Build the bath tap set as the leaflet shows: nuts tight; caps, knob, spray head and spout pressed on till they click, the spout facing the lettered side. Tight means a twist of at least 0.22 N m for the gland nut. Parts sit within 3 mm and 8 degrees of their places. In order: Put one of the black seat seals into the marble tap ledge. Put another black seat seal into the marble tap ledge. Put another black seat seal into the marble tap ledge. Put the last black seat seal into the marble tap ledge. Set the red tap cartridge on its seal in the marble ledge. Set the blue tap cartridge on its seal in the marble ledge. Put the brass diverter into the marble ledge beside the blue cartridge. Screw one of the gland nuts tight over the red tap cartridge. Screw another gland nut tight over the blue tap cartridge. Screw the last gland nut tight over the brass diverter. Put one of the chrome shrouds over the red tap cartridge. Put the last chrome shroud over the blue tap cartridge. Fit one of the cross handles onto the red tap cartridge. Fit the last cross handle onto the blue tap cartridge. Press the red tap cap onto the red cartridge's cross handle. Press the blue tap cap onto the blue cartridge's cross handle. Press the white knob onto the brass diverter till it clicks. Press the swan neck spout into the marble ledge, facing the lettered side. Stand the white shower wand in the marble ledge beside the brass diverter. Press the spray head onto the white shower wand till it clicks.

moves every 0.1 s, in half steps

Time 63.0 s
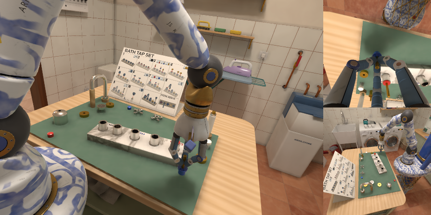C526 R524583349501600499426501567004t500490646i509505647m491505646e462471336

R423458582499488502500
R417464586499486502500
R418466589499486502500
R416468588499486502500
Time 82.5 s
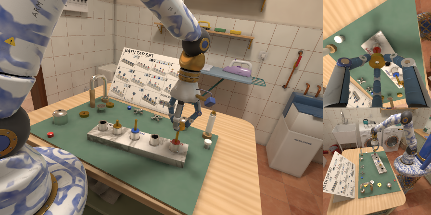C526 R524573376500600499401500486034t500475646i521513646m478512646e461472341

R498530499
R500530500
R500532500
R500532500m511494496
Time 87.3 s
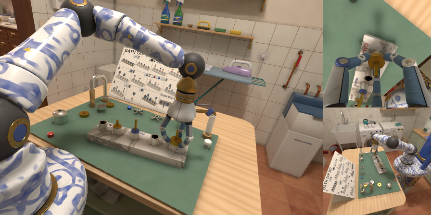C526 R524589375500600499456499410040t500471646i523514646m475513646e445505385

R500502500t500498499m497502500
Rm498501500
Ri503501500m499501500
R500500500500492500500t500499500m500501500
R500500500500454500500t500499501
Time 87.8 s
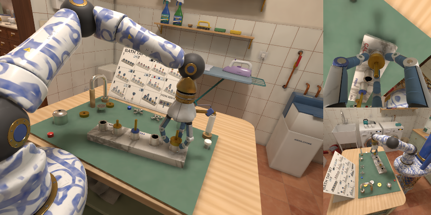C526 R524589375500600499458499409045t500469646i526515646m473514646e445505385

R500500500500414500500e503476484
R500500500500392500500
R500500500500388500500i501500500m499501500
R500498500500388500500e509464473
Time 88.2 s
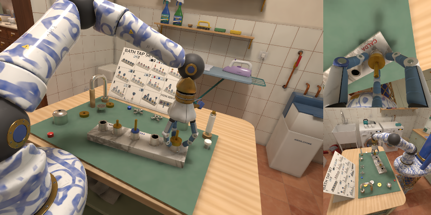C526 R524590376500600498516498401046t500469647i527516646m473515646e447499381

R500498500500388500500
R500500500500388500500
R500500500499388502500e514468471
R500500500499386502500
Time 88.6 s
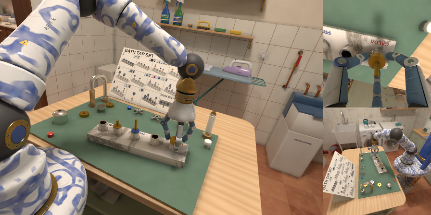C526 R524589376501600499583499444047t500469647i527516646m473516646e450492375

R500500500500386500500
R501500498500386500500e515472467
R500500500500388500500
R499500502499386502500
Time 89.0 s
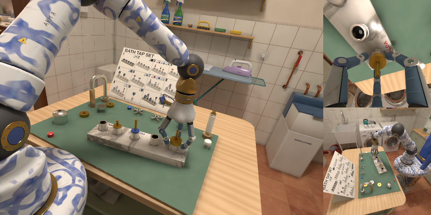C526 R524590375501600499597499523047t500469647i527516646m473516646e453486368

R500498500499388502500e518480470
R500498500499388502500
R500500500500388500500
R500500500500388500500
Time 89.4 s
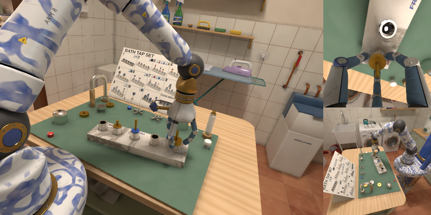C526 R524590376501600499541501591047t500469647i527516646m473516646e457481361

R500500500500388500500
R500500500499388502500e516490476
R500500500499388502500
R500500500500388500500
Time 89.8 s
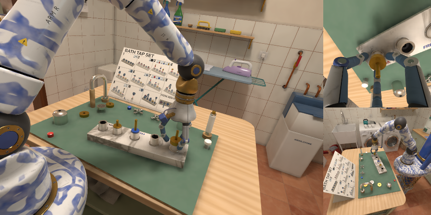C526 R524590376500600499462501593047t500469647i527516646m473516646e461479355

R500500500500386500500
R500500500500388500500
R499500502499386502500e513494479
R500500500499388502500
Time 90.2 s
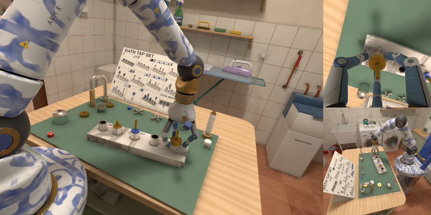C526 R524590376501600499406501535047t500469647i527516646m473516646e465477350

R500500500500396500500t500503500i498499500m502499500
R500500500500434500500t500505500i496498500m504498500
R498500499500474500500t500505500
R500500500t500505500i496498500m504498500
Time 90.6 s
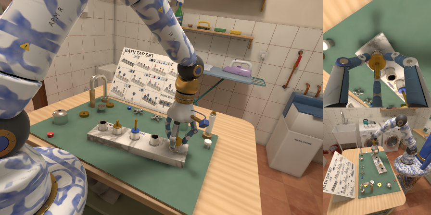C526 R524590376501600499401500486042t500472647i525514646m475515646e467477347

Rt500501500i496498500m503498500
Rt500499500i499499500m501499500
Rt500508497i491494496m509494496
Rt500517493i481489491m519489491
R500500500500508500500t500523489i474485485m526485485
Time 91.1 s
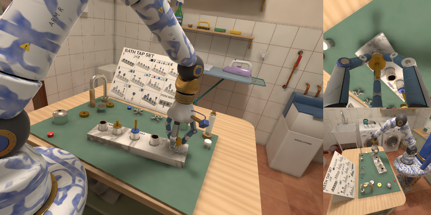C526 R524590376501600499401500486035t500475646i522513646m478513646e467477347

R500498500500546500500t500522490
R501498498501586498500
R499498497501608498500m524485486e481506525
R498498499500612500500
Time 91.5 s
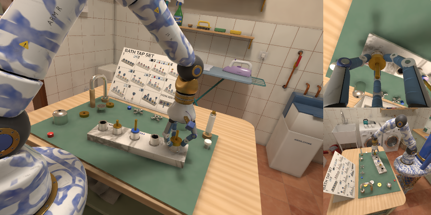C526 R524590376501600499411501546034t500475646i522513646m478513646e464477350

R500498500500612500500
R500498500500614500500
R500500500501614498500e482510530
R501498498501614498500
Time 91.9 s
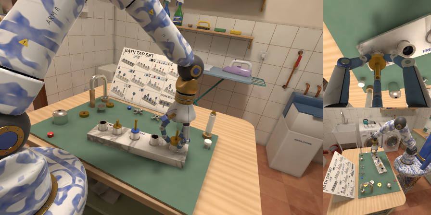C526 R524590376501600499472501596034t500475646i522513646m479513646e461479355

R500498500500612500500
R501500498500614500500e481516532
R501500498501612498500
R500498500501614498500
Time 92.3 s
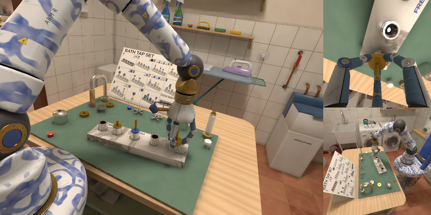C526 R524590376501600499551500586034t500475646i522513646m479513646e457482361

R501498498500612500500e482520534
R501500498500612500500
R501500498500614500500
R501500498501614498500e480526536
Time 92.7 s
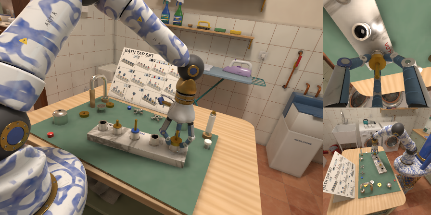C526 R524590376500600499598500521034t500475646i522513646m479513646e453486368

R501500498501612498500
R501500498500612500500
R501500498500612500500e484534535
R501500498498612499500
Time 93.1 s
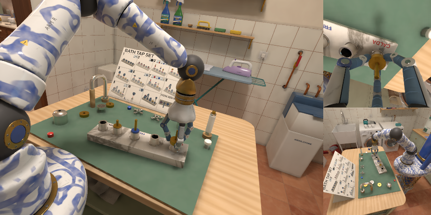C526 R523590376500600499583499444034t500475646i522513646m479513646e450492375

R501500498498614499500
R503500499501614498500e486538531
R501500498501612498500
R501500498500612500500
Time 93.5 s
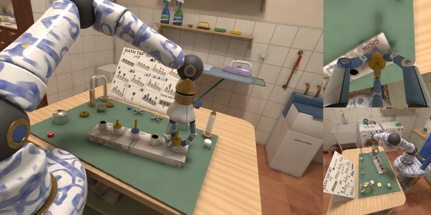C526 R523590376501600499515499401034t500475646i522513646m479513646e447500381

R501500498500612500500e491538527
R501500496498606499500
R501500496498568499500
R501500496500528500500
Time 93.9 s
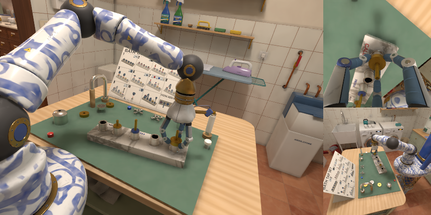C526 R523590376501600499456499410034t500475646i522513646m479513646e445506386

Ri476484485m523485486
hold
Rt500516493i481488490m518488490
Rt500506498i493496498m507496498
Rt500499500i500501500m500501500
R501500498t500499500i501501500m499501500
Rt500499500i502501500
Rt500499500i502501500m499501500
Rt500498500i503502500m498502500
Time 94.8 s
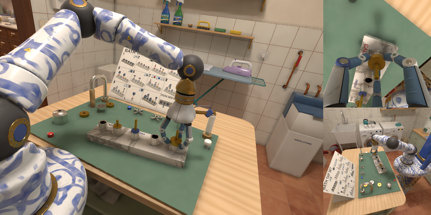C526 R524590376501600499456499410040t500472647i524514646m476514646e445506386

Ri502501500
Rt500498500
hold
R500500500500492500500i501501500m499500500
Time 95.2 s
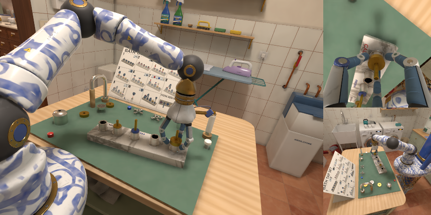C526 R524590375501600499456499410045t500469647i526515646m474515646e445506386

R500500500500454500500
R500498500500414500500e505476485
R500498500500392500500i501500500
R500500500499388502500t500499500m499501500
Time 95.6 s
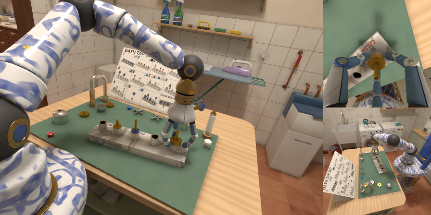C526 R524590376501600499516499401046t500469647i527516646m473515646e446501383

R500500500497388501500e511466474
R500498500500388500500
R500498500500386500500e511468472
R500498500500386500500
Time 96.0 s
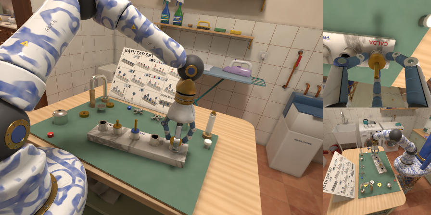C526 R524590376501600499577499436047t500468647i527515646m473516646e449494377

R500500500500388500500
R500500500499388502500
R500498500499388502500e516474470
R500498500500386500500
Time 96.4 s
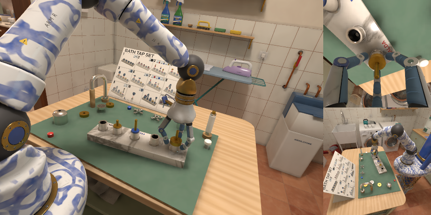C526 R524590376501600499598500522047t500468647i527515646m472516646e452488370

R500500500500386500500
R500500500499388502500
R500498500499388502500e516482471
R500498500500388500500
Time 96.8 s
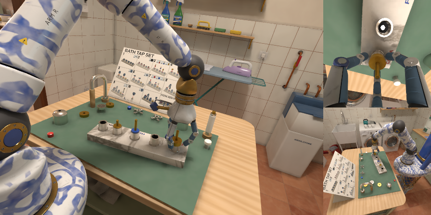C526 R524590376500600499551501586047t500468647i527515646m472516646e456483363

R498500499500388500500
R500500500500386500500
R500498500500388500500
R500498500498388499500e514490477
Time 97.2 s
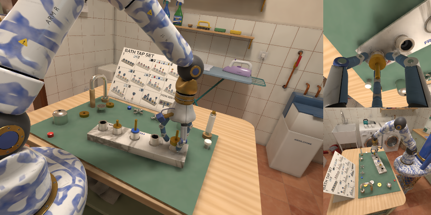C526 R524590376501600499472501596047t500468647i527515646m472516646e460479356

R500498500497386501500
R500500500499388502500
R500500500500388500500
R500500500500388500500
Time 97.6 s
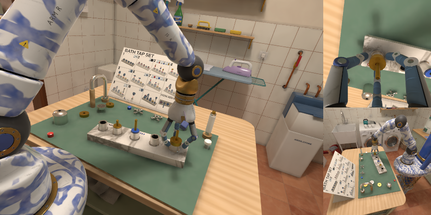C526 R524590376501600499416501554047t500468647i527515646m472516646e464478351

R499498502499386502500e513494479
R500498500499394502500t500503500i498499500m502499500
R498500499500432500500t500505500i496498500m504498500
Rt500505500
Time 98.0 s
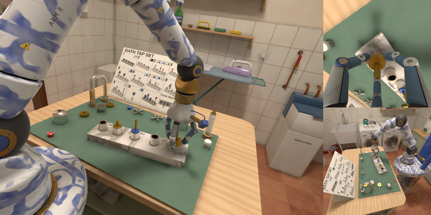C526 R524590376501600499401501488044t500471647i526515646m474515646e466477347

R500500500500496500500t500505500i496498500m504498500
Rt500501500i496498501m504498501
Ri496498500m501499500
Rt500506498i495497498m505496498
Rt500515494i485491492m515491492
Rt500521491i478487487m523487487
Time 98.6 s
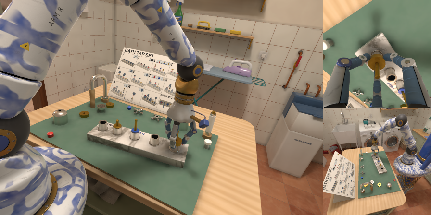C526 R524590376501600499401501486037t500473647i522513647m477514647e466477347

Rt500516493i483490491m518489491
R500498500500508500500
R500498500500546500500
R500498500500586500500i483490491
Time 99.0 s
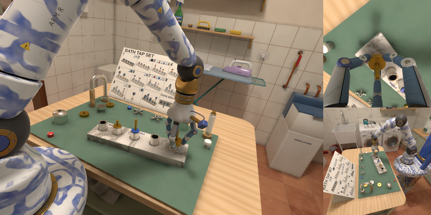C526 R524590376501600499400501492035t500475646i521512646m478514646e466477348

R500498500501608498500t500517493i481489490m519487490e484506524
R500498500501614498500t500519492i478488488m521485488
R500498500501614498500t500521490i476487486m524484486
R500498500500612500500i475486486m524483486e482510528
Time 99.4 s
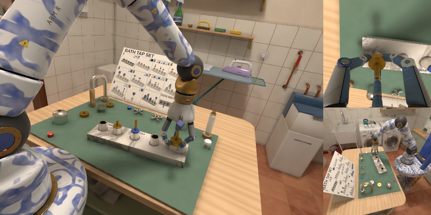C526 R523590376501600499429501571035t500475646i521512646m478514646e463478352

R500498500500612500500
R502498501501614498500
R501498498501614498500e482512530
R501498498500612500500
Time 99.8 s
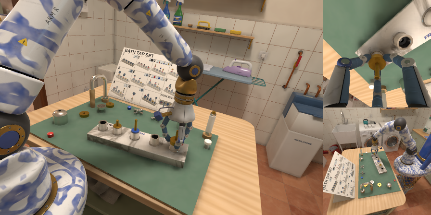C526 R523590376501600499503501600034t500475646i521512646m478514646e459480358

R503500499500612500500
R501498498501614498500e481518534
R501498498501612498500
R501500498501612498500
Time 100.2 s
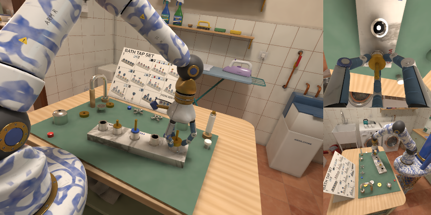C526 R523590376501600499568500574034t500475646i521512646m478514646e455484365

R501500498500614500500e482526534
R501500498500614500500
R501500498500612500500
R501500496501612498500e482530536
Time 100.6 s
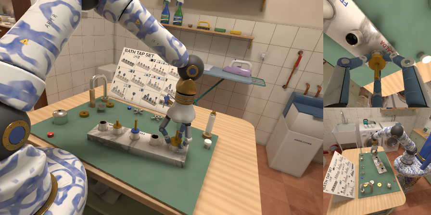C526 R524590376500600499600500491034t500475646i521512646m478514646e452489372

R501500496501612498500i475487486m523482486
R501500498498614499500
R501500498500614500500e485538533
R501500498500612500500
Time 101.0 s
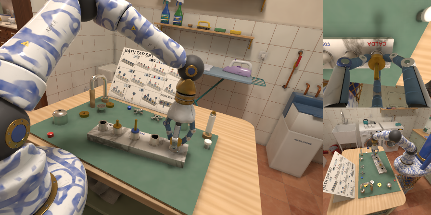C526 R524591376500600499562499421034t500475646i521512646m478513646e448496379

R499500497500614500500
R499500497500614500500e487538527
R499500497500614500500
R499500497498604499500
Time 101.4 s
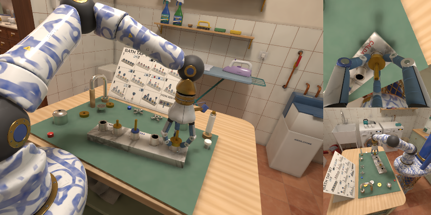C526 R524591376500600499484499401034t500475646i521512646m478513646e446504384

R501500498498566499500
R500500500500528500500
hold
R500500500500500500500
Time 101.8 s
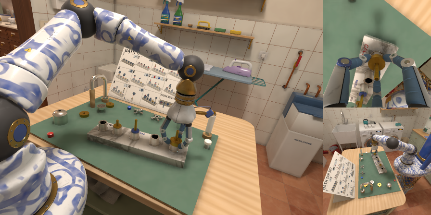C526 R524591376500600499455499410034t500475646i520512646m477513646e446506386

Rt500516493i482489490m519487490
Rt500506498i493496497m507495497
Rt500499500i501500500m499500500
Rt500499500i501501500m499500500
Rt500498500i501501500m499501500
Rt500498500i501501500m499501500
Rt500497500i502501500m498501500
Ri502501500m498501500
